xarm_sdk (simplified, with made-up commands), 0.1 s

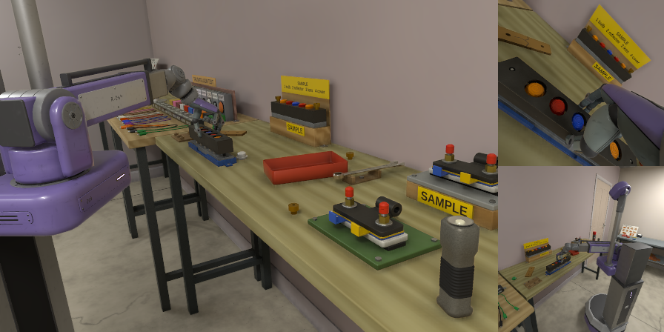R 245 622 79, -1 -2 -100, 84 55 -1, 46, tips 16 14 122, 24 76 123, 7 76 123, -8 29 64, -17 31 56. Base. Camera 631 -792 387, -17 94 -29, 98 15 -8
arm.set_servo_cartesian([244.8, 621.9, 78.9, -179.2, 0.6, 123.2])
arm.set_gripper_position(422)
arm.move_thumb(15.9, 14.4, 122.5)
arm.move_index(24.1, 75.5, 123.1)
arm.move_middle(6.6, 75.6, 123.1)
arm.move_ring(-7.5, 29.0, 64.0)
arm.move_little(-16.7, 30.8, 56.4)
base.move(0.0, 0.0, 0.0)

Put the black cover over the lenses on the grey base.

arm.set_servo_cartesian([245.0, 622.0, 74.1, -179.2, 0.5, 123.2])
arm.set_gripper_position(285)
arm.move_thumb(18.5, 46.3, 112.5)
arm.move_index(22.1, 58.3, 120.1)
arm.move_middle(6.0, 58.4, 117.7)
arm.move_ring(-7.8, 29.0, 63.0)
arm.move_little(-16.3, 30.9, 57.6)
base.move(0.1, 0.0, 0.0)
